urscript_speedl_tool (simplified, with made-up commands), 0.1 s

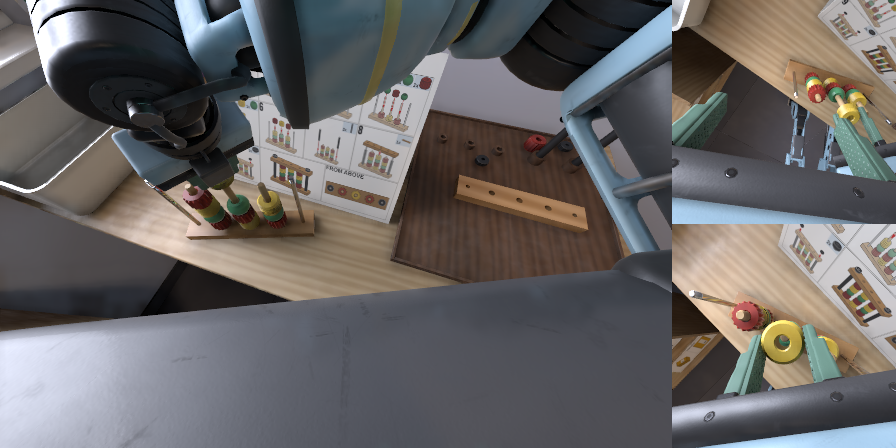R -175 258 216, -27 91 32, 78 1 63, 38. L -328 116 264, 1 100 -9, 100 0 10, 110. Base. Head -6 63. Camera 1201, 0 89 46, 100 0 0

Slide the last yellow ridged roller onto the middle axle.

right: speedl(in_tool([-0.011, -0.004, 0.046, 0.00, 0.00, 0.00]), a=5)
right: rq_move(180)
left: speedl(in_tool([0.000, 0.000, 0.000, 0.00, 0.00, 0.00]), a=5)
left: rq_move(0)
set_base([0.000, 0.000, 0.00])
set_head([0.00, 0.00])
